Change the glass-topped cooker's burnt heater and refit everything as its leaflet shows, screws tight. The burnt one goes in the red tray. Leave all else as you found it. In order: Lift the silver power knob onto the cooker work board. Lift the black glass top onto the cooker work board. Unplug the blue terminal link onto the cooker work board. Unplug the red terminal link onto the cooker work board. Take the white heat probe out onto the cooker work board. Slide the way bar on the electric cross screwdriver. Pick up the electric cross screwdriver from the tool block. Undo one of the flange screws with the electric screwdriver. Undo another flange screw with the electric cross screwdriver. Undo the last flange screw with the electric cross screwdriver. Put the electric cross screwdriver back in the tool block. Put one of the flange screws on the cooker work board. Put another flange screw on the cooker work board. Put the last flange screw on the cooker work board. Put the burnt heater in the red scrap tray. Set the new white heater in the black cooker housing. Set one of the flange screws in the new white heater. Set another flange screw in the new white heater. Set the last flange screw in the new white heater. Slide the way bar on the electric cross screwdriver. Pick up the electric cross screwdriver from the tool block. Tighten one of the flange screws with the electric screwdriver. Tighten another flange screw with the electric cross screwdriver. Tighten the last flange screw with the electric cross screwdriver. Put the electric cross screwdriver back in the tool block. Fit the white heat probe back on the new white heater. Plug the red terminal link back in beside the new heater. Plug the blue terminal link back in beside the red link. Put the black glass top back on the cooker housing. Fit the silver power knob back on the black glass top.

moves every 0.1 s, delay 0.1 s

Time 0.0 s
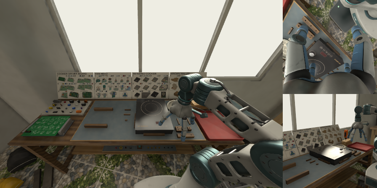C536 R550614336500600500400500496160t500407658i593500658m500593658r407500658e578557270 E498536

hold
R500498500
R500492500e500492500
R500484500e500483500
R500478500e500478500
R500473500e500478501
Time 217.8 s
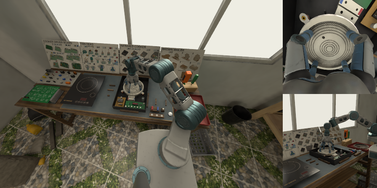C555 R480673393499600501411498546135t500421660i577500660m500576660r423500660e524581341 E503555

hold
Rt500480492i526500489m500527488r473500488
Rt500499497i502500497m500504496r497500496
Rt500504497i497500497m500498497r503500497
Rt500506499i499500499m500499499r501500499
Rt500505500i496500500m500496500r505500500
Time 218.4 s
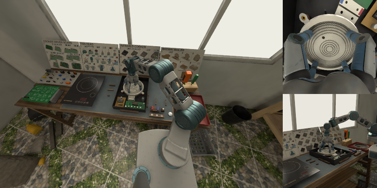C555 R480674393499600501411499546134t500422658i576500658m500576658r423500657e524582341 E503555

Rt500507501i490500501m500490501r511500501
Rt500518501i471500500m500471500r530500500
Rt500505500i493500500m500493500r507500500
R500499500t500498499i503500499m500504499r497500499
R500491500t500493499i511500499r488500499
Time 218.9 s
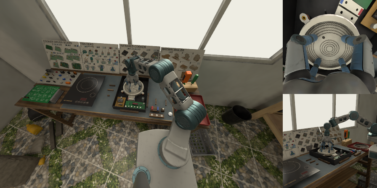C555 R480673393499600501411499546099t500439658i557500658m500556658r443500658e524581341 E503555

R500481500
R501470498i503500500r497500500
R503463497
R509466489
R515475482
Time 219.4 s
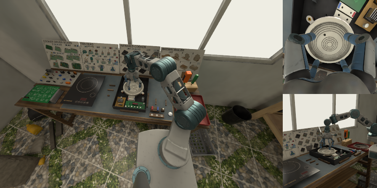C555 R481660392498600501411498546117t500432657i568500657m500568657r432500657e528574337 E503555

R517486481
R513494485
R507499492
R502500497
hold
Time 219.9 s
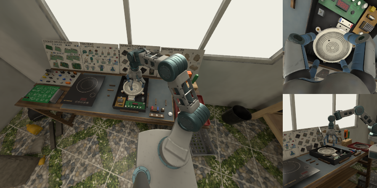C555 R487654385499600501411498546117t500432657i568500658m500568657r432500657e533569332 E503555

hold
hold
Rt500496501i508500500m500504501r492500500
Rt500488502i525500498m500513502r475500498
Rt500484501i544500488m500520501r456500488
Rt500480499i543500484m500521499r457500484
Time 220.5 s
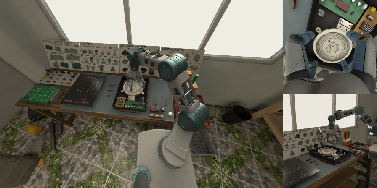C555 R488655385499600501411499546133t500423659i583500657m500576659r417500657e533569332 E503555

Ri530500485r470500485
hold
Ri507500495r493500495
Ri505500496r495500496
R501500499t500506500m500494500
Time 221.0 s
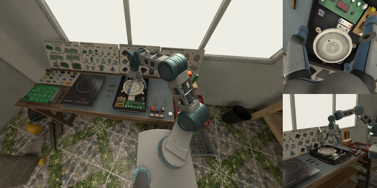C555 R488655385499600501411499546160t500406657i622500640m500594657r378500640e533569332 E503555

R505501494t500512500i502500498m500487500
R510502488501501500500t500511500m500488500e510496489
R512502485t500511500m500489500e512496487
R513502484t500511500m500489500
R512502485500500499500t500511500m500489500
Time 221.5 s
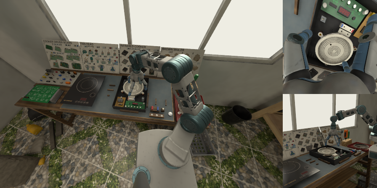C555 R491655380499600502411498546138t500422658i624500638m500579658r376500638e536567328 E503555

R513502485t500511500m500489500
R513502485t500511500m500489500
R513502484500500500500t500511500m500489500
R512502484t500511500m500489500
R512502484501500499500t500511500m500489500
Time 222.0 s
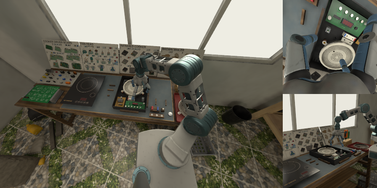C555 R498657372499600502412498547104t500439658i624500638m500563658r376500638e542563321 E503555

R512502485t500512500m500488500
R513503485t500512494m500488500
R513502485500501500500t500513484m500488492
R513502485t500511477m500487482
R512502485t500512477m500487473
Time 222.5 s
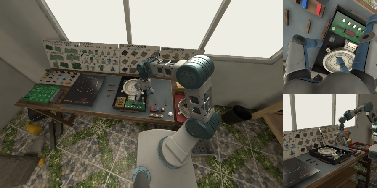C555 R506658363500600504412498547062t500461643i624500638m500542651r376500638e549559313 E503555

R512503484500500499500t500511485m500488477
R512503484t500510492m500490485
R513502484t500509497m500490493
R513502485t500506499m500492497
R513502485500501499500t500505500m500494499
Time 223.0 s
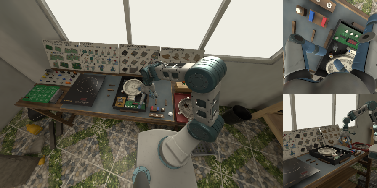C555 R512659355501600504412499547032t500476627i624500638m500527628r376500638e552557308 E503555

R512502485t500505500m500495500
R512502485m500495500
R513503485501500500500t500501499m500499499
R513502485t500503497i498500502m500495496r502500502
R512502484500500499500t500501499i499500500m500499499r500500499
